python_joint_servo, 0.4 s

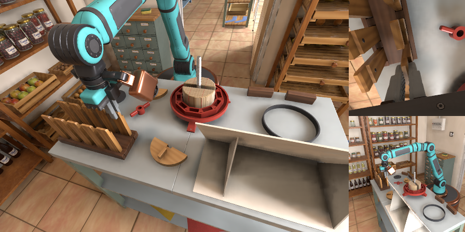R joints 23 20 77 0 84 -89, 791 -312 139, -1 0 -100, -91 41 1, 8. Camera 1179 -123 508, -68 0 -74, 11 99 -10
arm.servo_j([0.404, 0.341, 1.344, 0.002, 1.459, -1.558])
arm.gripper.move(0.008)

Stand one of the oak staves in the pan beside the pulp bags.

arm.servo_j([0.392, 0.319, 1.252, -0.005, 1.571, -1.519])
arm.gripper.move(0.000)
